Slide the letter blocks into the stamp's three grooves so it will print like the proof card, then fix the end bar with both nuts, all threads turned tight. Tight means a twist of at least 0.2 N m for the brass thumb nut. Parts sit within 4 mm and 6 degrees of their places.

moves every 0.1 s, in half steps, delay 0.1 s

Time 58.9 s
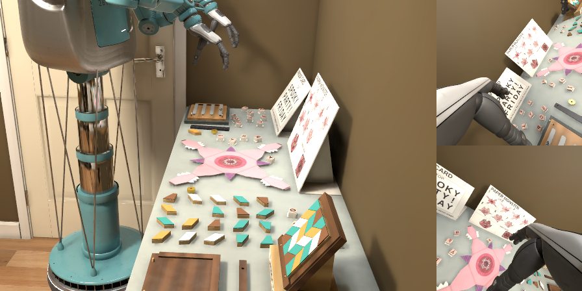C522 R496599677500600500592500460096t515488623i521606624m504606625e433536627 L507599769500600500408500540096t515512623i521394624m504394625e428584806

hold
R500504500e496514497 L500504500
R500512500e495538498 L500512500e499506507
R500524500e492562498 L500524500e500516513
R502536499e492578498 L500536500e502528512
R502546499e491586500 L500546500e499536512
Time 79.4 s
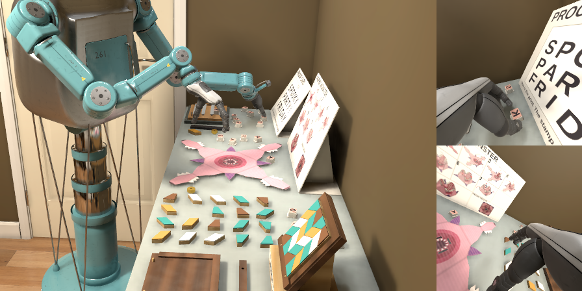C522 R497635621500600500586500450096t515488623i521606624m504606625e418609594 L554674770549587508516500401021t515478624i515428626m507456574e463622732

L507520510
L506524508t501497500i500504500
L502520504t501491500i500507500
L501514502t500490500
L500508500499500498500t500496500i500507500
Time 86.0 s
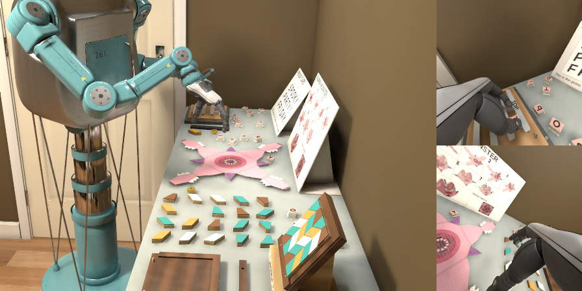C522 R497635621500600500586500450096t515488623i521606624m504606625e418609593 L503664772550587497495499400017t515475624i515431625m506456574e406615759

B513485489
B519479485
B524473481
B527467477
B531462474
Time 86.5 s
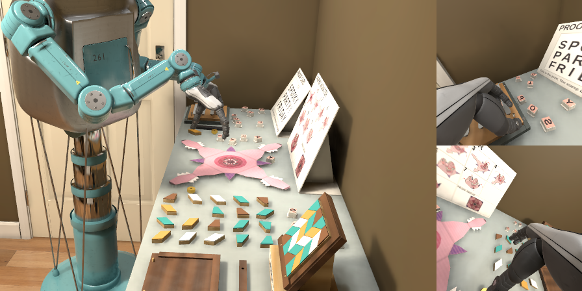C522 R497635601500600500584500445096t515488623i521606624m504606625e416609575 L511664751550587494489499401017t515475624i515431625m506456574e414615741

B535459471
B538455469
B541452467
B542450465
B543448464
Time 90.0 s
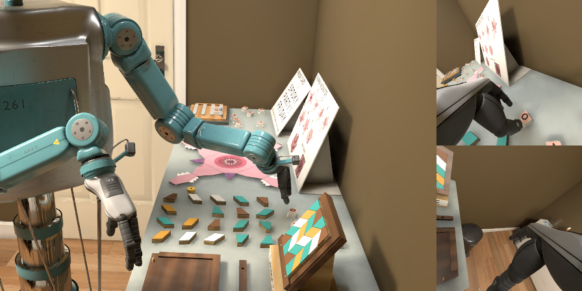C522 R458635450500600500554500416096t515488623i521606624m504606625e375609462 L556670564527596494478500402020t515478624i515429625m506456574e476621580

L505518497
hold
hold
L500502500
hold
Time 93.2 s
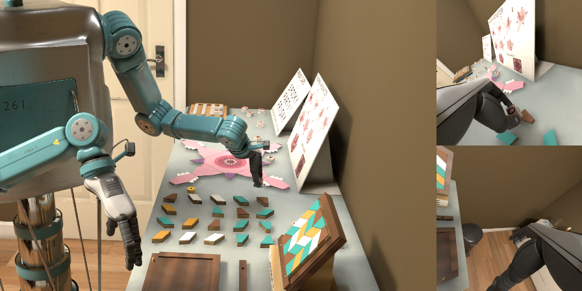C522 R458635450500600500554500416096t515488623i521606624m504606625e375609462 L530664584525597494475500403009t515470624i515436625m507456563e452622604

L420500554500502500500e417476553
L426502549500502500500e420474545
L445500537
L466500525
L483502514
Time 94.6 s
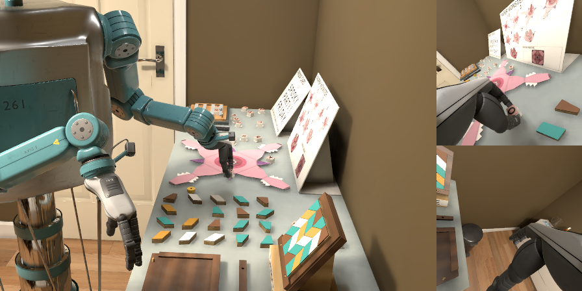C522 R458635450500600500554500416096t515488623i521606624m504606625e375609463 L513664596525597493474500403009t515470624i515436625m507455563e433616616

B483516505
B477521506
B472526508
B467530510
B463533511
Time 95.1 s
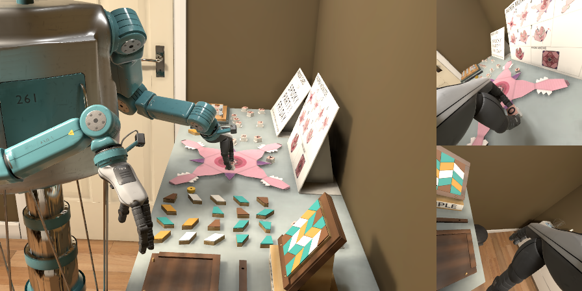C522 R463635468500600500556500417096t515488623i521606624m504606625e381609481 L514664615525597494476500403009t515470624i515436625m507455563e434616635

B459537512
B455540513
B452543514
B451545514
B450546515
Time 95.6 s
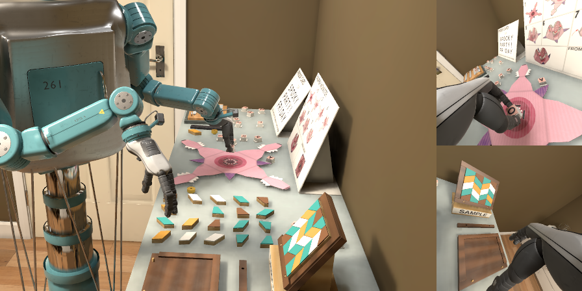C522 R471635505500600500560500420096t515488623i521606624m504606625e389609515 L515664654526597495481500402009t515470624i515436625m507455563e434616671

B448546515
Lt500486496i503515495 B448546515
B449546515
B450545515
B452544514
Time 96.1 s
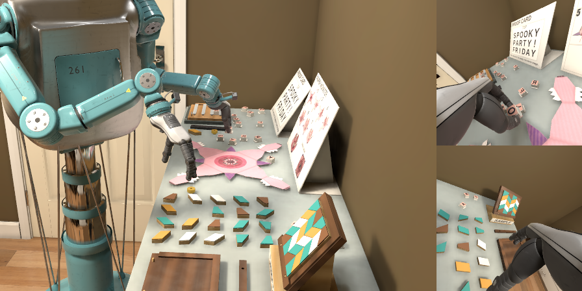C522 R479635548500600500565500424096t515488623i521606624m504606625e396609553 L514664700526597497487500401009t514470624i516436625m507455563e432616712

B455541513
B458538513
B461535512
B465531510
B471527508
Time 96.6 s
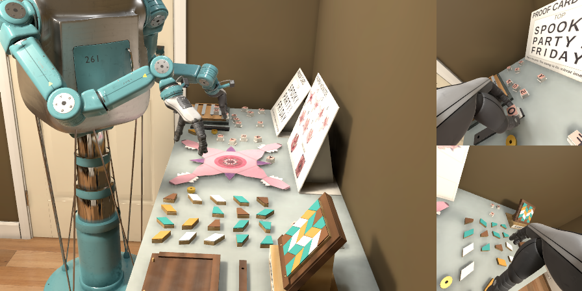C522 R484635584500600500568500427096t515488623i521606624m504606625e400609584 L512664738526597498492500400009t514470624i516436625m507455563e429616745

B476522507
Lt502485496 B481517506
B487512504
B493507502
hold
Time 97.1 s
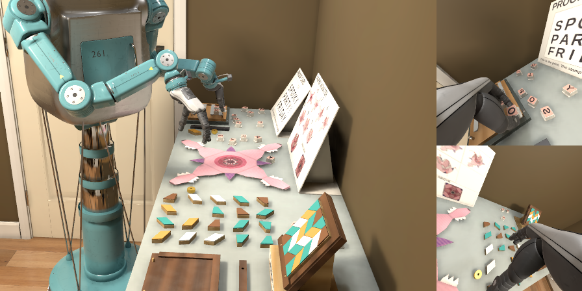C522 R485635602500600500570500428096t515488623i521606624m504606625e402609597 L510664756526597498494500400009t514470624i516437625m507455563e428616758

hold
hold
hold
Lt503485495
hold
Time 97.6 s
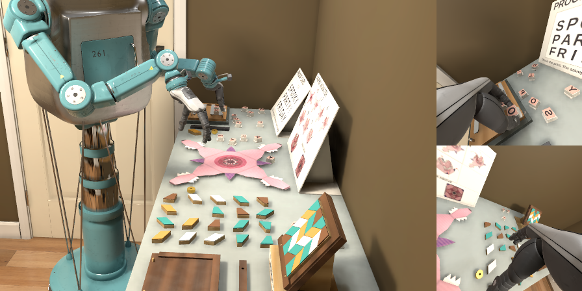C522 R485635601500600500570500428096t515488623i521606624m504606625e402609597 L510664755526597499494500400009t514470624i516437625m507455563e428616758

hold
L483512511500498500500
L468526522e474480514
L466530525500498500500e476470527
L472524520e481476519
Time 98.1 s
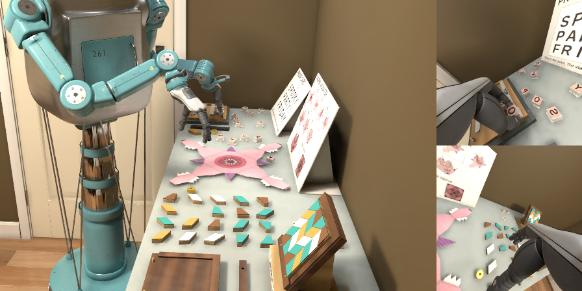C522 R485635601500600500570500428096t515488623i521606624m504606625e402609597 L506667758526597499495500400009t515470624i516437625m507455563e424612761

L483514511
L492506506
hold
hold
hold
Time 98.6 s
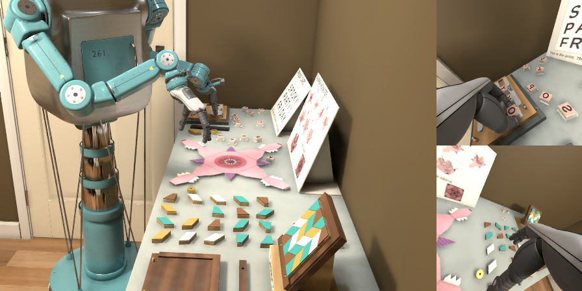C522 R485635601500600500570500428096t515488623i521606624m504606625e402609597 L502670761526597499495500400009t515470624i516437625m507455563e422611761

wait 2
L499506498500496500500e508502502
L499512498500494500500e513502502
L502516499500494500500e512502501
L501514502e505504497
L500512504e501504497
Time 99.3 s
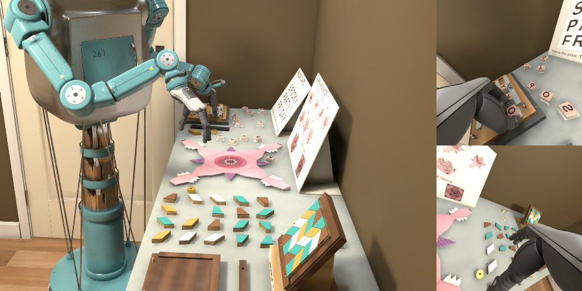C522 R486635601500600500570500428096t515488623i521606624m504606625e402609597 L503672760526597500499500400009t515470624i516437625m507455563e423611761

L499510507
L500504513t503485496i501514495
L501504522t502489497i501510497
L502504533t500496499i500503499
L501502540t499500500i501499500
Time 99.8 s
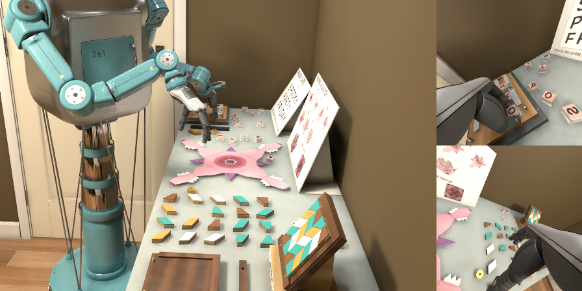C522 R485635601500600500570500428096t515488623i521606624m504606625e402609597 L503674764526597500499500400009t516471624i516437625m507455563e423610763

L500502543t499501500i501498500
L501502536t499501500i500498500
L501500520t499502499i500498500
Lt500503499i500497500
Lt500503500m500500501
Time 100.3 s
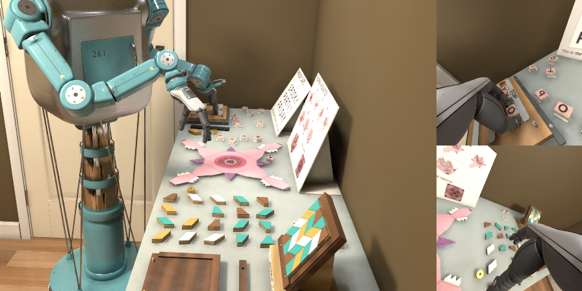C522 R485635601500600500570500428096t515488623i521606624m504606625e402609597 L503674772526597500499500400013t515473624i516434625m507455563e422608765

Lm500501504
L500500500m500501506
L500498500i499500500m500501505
L500488500m500500504e502492508
L502476499500498500500t500502500i499497500m500500503
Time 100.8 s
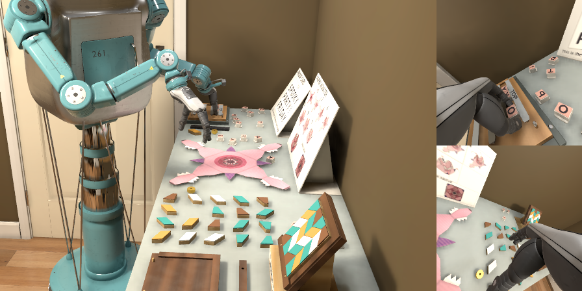C522 R485635601500600500570500428096t515488623i521606624m504606625e402609597 L503673772526597500499500400017t515476624i516432625m507457569e422607765

L518464491500492500500
L538460477500484500500m500500502
L560472463500474500500m499500502e582542479
L574490456500468500500m499500503
L577514457501464502500
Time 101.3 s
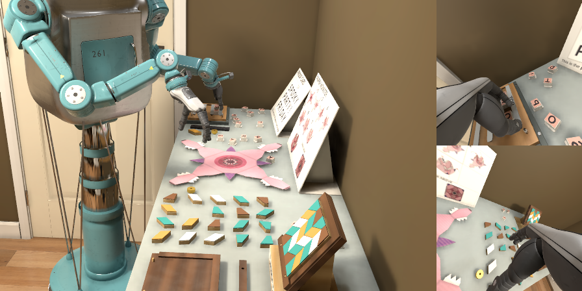C522 R485635601500600500570500428096t515488623i521606624m504606625e402609597 L512665766526596504513500401020t515478624i515429625m506457572e437614761

L567530460499466503500
L544534472500476500500
L520530487500486500500
L507520496
L502510499
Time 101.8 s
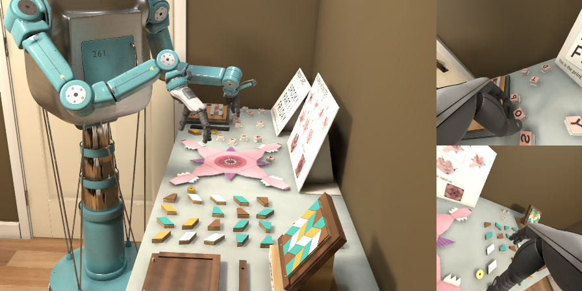C522 R485635601500600500570500428096t515488623i521606624m504606625e402609597 L524673759524597509535500406020t515478624i515428625m506457574e452622750

hold
hold
hold
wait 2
L501506506
L502514512e500496509
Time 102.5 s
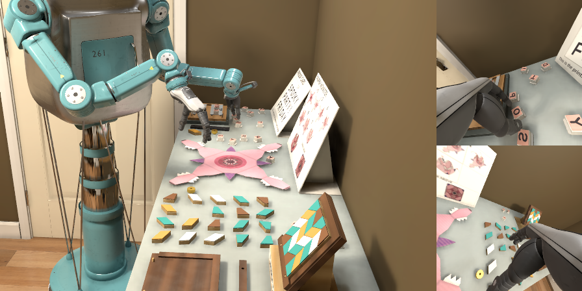C522 R485635601500600500570500428096t515488623i521606624m504606625e402609597 L525673759524597509535500406020t515478624i515428625m506457574e452622750

L502522512502502499500
L500526509t500498500i500501500
L500522504t500492500i500507500
L501516502t500490500i500511500
Lt500499500i500501500
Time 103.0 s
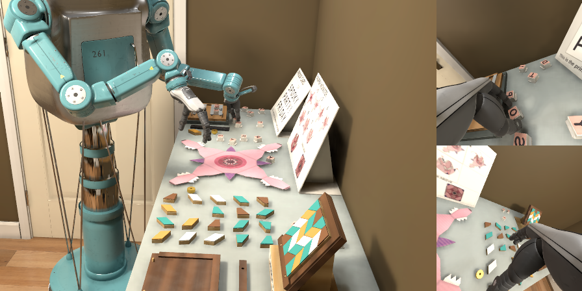C522 R485635601500600500570500428096t515488623i521606624m504606625e402609597 L525679762524597509534501406014t515473624i515432625m506457574e452622751

L500504500t501495499i501505499m500500499
Lt501489497i501510497m500500497
Lt502484496i502515496
Lt501486496m500500497
Lt501486496m500500497
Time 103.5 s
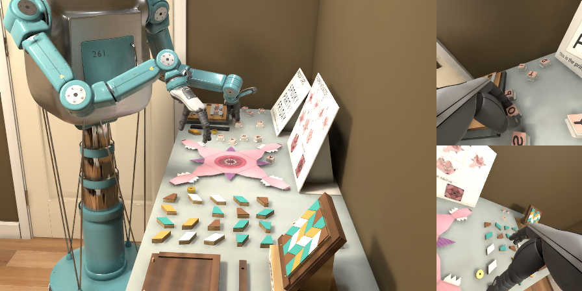C522 R485635601500600500570500428096t515488623i521606624m504606625e402609597 L525680762524597509534501406008t515469624i516436625m506457571e452622750

Lm500500497
Lt501486496m500500497
L500498500m500500497
L500486500
L500472500m500500497
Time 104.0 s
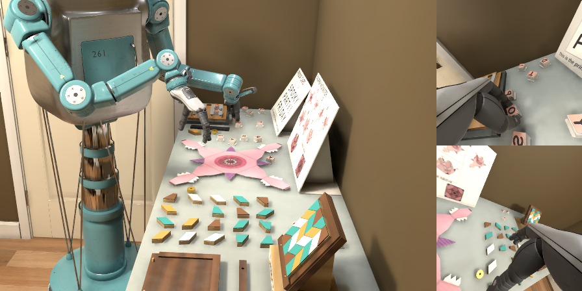C522 R485635601500600500570500428096t515488623i521606624m504606625e402609597 L525678762524597509534500406008t515469624i516436625m506457566e452622751

L497458499500504500500
L495452498500510500500
L486452494500520500500m500499498e474480532
L476458490500526500500e462476539
L465470485500530500500
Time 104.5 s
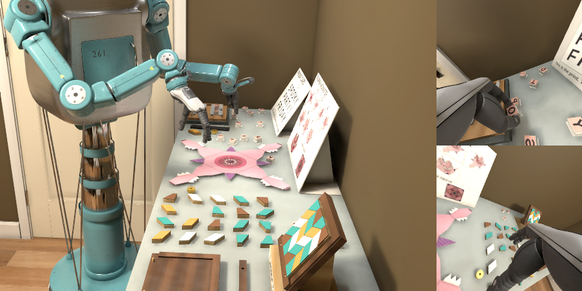C522 R486635601500600500570500428096t515488623i521606624m504606625e402609597 L522667761526596506522500402009t515469624i516436625m506456563e447618757

L458482482500530500500
L457490480500530500500
L459496483500526500500
L468498488500518500500
L476498490498510501500
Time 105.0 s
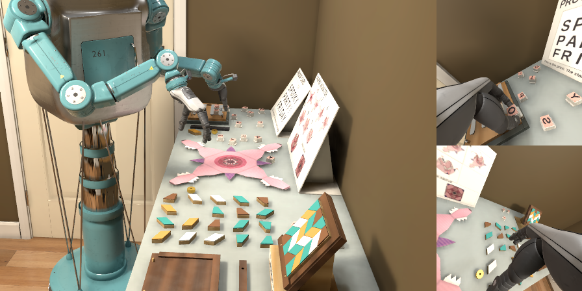C522 R485635601500600500570500428096t515488623i521606624m504606625e402609597 L512664756526596500498501400009t515469624i516436625m506456563e433613763

L487500493
L495500498500502500500
hold
L500500500
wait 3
B496499500
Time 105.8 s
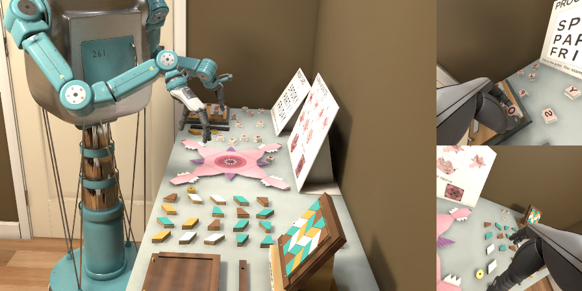C522 R485635601500600500570500428096t515488623i521606624m504606625e402609597 L510664755526596499496500400009t515469624i516436625m506456563e431612763

B486497501
B477495501
B478495501
B488498501
hold
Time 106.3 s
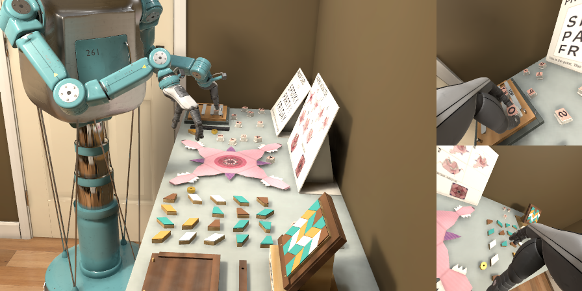C522 R478634607500600500570500429096t515488623i521606624m504606625e395609602 L502663761527596499496500400009t515469624i516436625m506456563e424612768

hold
hold
hold
hold
hold
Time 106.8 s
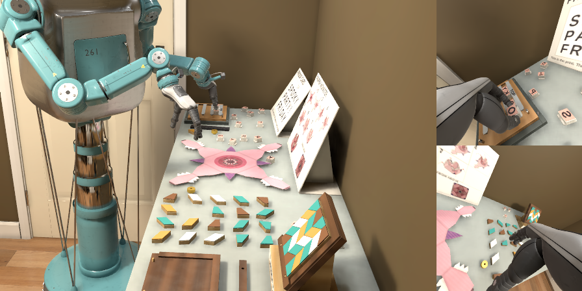C522 R479635606500600500570500429096t515488623i521606624m504606625e395609602 L502664760526596499496500400009t515469624i516436625m506456563e424612768

L500514500
L498526501
L498530501
L499524498
L497514499
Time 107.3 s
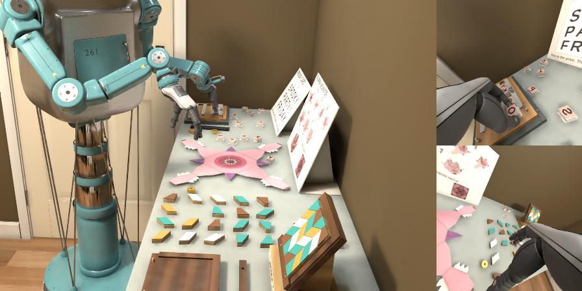C522 R479635606500600500570500429096t515488623i521606624m504606625e395609602 L502669760526597499496501400009t515469624i516436625m506456563e424613767

L498506501
hold
hold
hold
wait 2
L502506499
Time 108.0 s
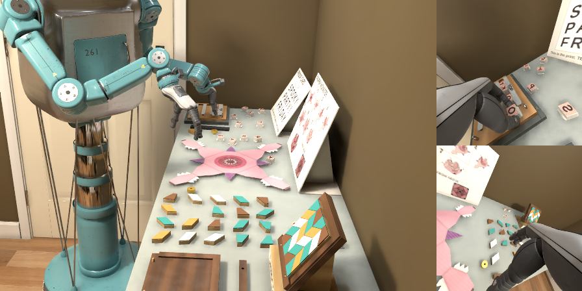C522 R479635606500600500570500429096t515488623i521606624m504606625e395609602 L502670760526596499496500400009t515469624i516436625m506456563e423613766

L502512499501498502500
L502514499
L503512501
L502512504
L501510506
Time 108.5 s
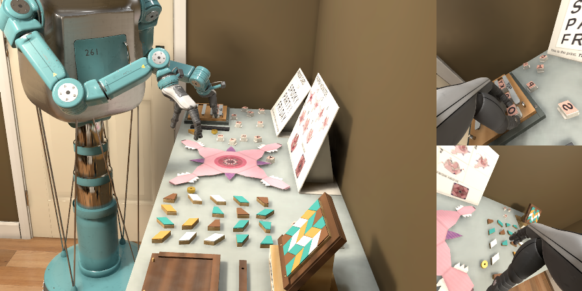C522 R479635606500600500570500429096t515488623i521606624m504606625e395609602 L503673761525597500497501400009t515469624i516436625m506456563e424615765

L500506513
L498504522t502489497i501510497e498488513
L500504534t500496499i500503499
L500504543t500501500i500499500
L502502542i500499500
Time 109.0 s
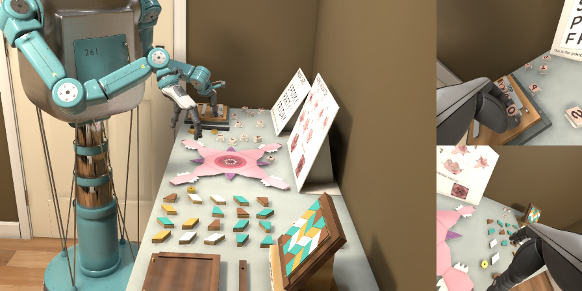C522 R479635606500600500570500429096t515488623i521606624m504606625e395609602 L503674767526597500497501400010t515470624i516435625m506456563e423612768

L501502536t500502500i501498500
L501500520t500502500i500498500
Lt500502500i500498500
hold
L500500500t500502500m500500501
L500498500m500501502
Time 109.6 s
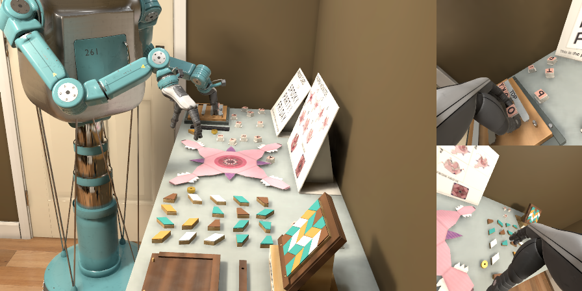C522 R479635606500600500570500429096t515488623i521606624m504606625e395609602 L503674772525597500497501400015t515473624i516432625m506456563e423610769

L500490500
L503478501t500503500i500497500m500501504
L514466501498500505500t500503500m500500506e519490515
L532460501499502510500m500500506e544490519
L560472502501506518500i499499500m500500506
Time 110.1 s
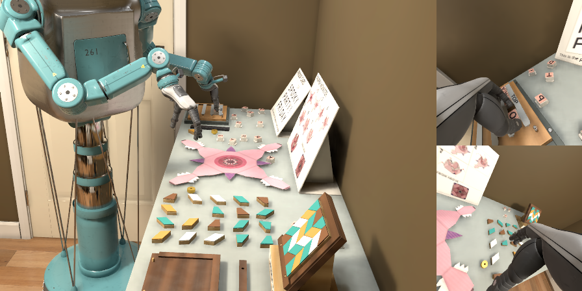C522 R479635606500600500570500429096t515488623i521606624m504606625e395609602 L506667772522597499496500400019t515477624i516429625m506457570e427609772

L579492503503508526500t500501500
L578514501502508529500
L562530501500506525500m500499502
L538530502501504515500
L519524501502502508500
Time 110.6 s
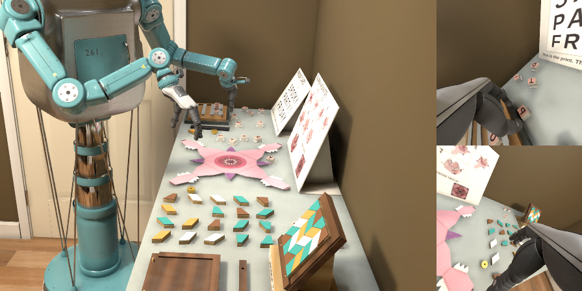C522 R479635606500600500570500429096t515488623i521606624m504606625e395609602 L522671772501600500491500400020t515477624i515429625m506456574e450610770

L507514501
L502506499
hold
L500502500
hold
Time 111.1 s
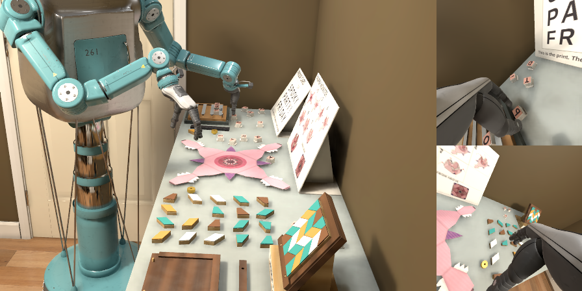C522 R479635606500600500570500429096t515488623i521606624m504606625e395609602 L523673772500600500490500400020t515477624i515429625m506456574e452610769

L500500500
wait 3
L500508504498498501500
L500516509498496501500
L503522510500494500500
L502526508t500498500i500502500
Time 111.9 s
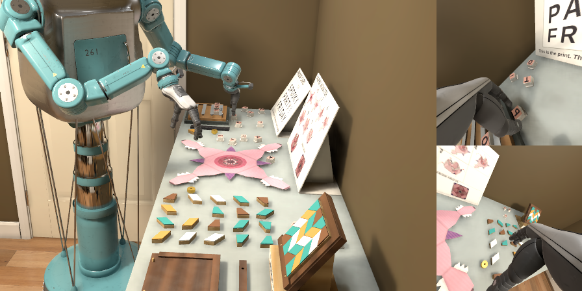C522 R479635606500600500570500429096t515488623i521606624m504606625e395609602 L523675774499600500492499400020t515477624i515429625m506456574e452611768

L500522504500498500500t500492500i500507500e507502496
L500516500500498500500t500495500
L500508500t501496499i501504499m500500499
Lt500500501i500501500m500501500
Lt500502500i500499500
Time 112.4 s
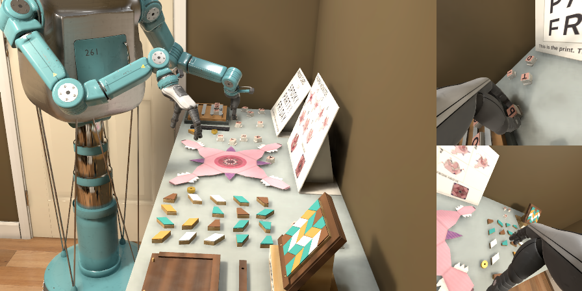C522 R479635606500600500570500429096t515488623i521606624m504606625e395609602 L523679774500600500494500400012t515472624i516434625m506456574e453612767

L500500500t500496499i500504499m500500499
Lt501488497i501511497m500500497
Lt501485496i502515496
Lm500500497
Lm500500497
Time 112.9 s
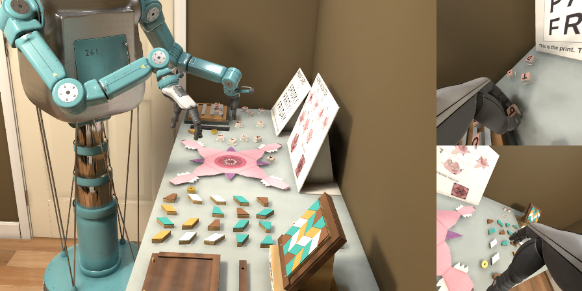C522 R479635606500600500570500429096t515488623i521606624m504606625e395609602 L523679774500600500494500400009t515470624i516437624m506457572e453612767

L500498500m500500497
L500486500m500500497
L500470500m500500497
L495448496
L485436490m500500497
